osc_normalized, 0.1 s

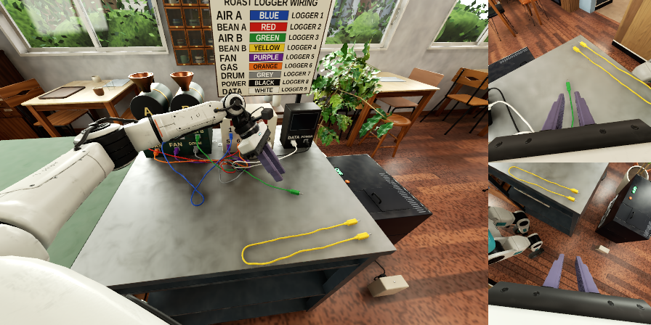R 328 -393 1022, 17 20 -97, 76 -65 0, 29. L 563 85 914, 2 -62 -79, -100 -3 0, 26. Base. Head 23 40. Camera 148 33 1302, 70 30 -64, 39 -92 0

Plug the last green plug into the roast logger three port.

[0.000, 0.000, 0.000, 0.000, 0.000, 0.000, 0.55, 0.005, -0.080, -0.039, -0.001, -0.001, 0.010, 0.64, 0.000, 0.000, 0.000, 0.000, 0.000]
